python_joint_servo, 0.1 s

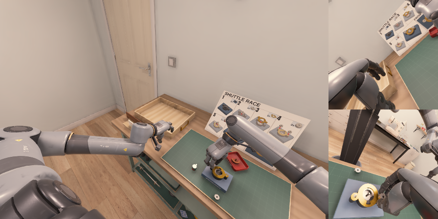R joints 67 24 -62 66 107 -89 -91, 544 5 877, -1 0 -100, -78 63 0, 11, tips 16 34 123, 25 60 124, 6 61 124, -13 40 59. L joints 10 84 -42 125 2 -36 74, 550 279 926, 34 4 -94, -92 21 -33, 69, tips 16 -4 124, 27 -89 125, 6 -89 125, -13 -40 67. Torso joints 668. Camera 127 43 1440, 71 41 -57, 50 -87 0
right.servo_j([1.170, 0.425, -1.083, 1.147, 1.859, -1.554, -1.594])
right.gripper.move(0.011)
right.move_thumb(0.016, 0.034, 0.123)
right.move_index(0.025, 0.060, 0.124)
right.move_middle(0.006, 0.061, 0.124)
right.move_ring(-0.013, 0.040, 0.059)
left.servo_j([0.169, 1.460, -0.727, 2.178, 0.038, -0.632, 1.295])
left.gripper.move(0.069)
left.move_thumb(0.016, -0.004, 0.124)
left.move_index(0.027, -0.089, 0.125)
left.move_middle(0.006, -0.089, 0.125)
left.move_ring(-0.013, -0.040, 0.067)
torso.move(0.668)

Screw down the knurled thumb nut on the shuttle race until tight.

right.servo_j([1.094, 0.537, -1.061, 1.330, 1.819, -1.363, -1.298])
right.gripper.move(0.000)
right.move_thumb(0.020, 0.056, 0.114)
right.move_index(0.024, 0.049, 0.120)
right.move_middle(0.006, 0.050, 0.120)
right.move_ring(-0.013, 0.041, 0.058)
left.servo_j([0.170, 1.459, -0.728, 2.176, 0.039, -0.631, 1.294])
left.move_index(0.028, -0.090, 0.125)
left.move_ring(-0.013, -0.041, 0.066)
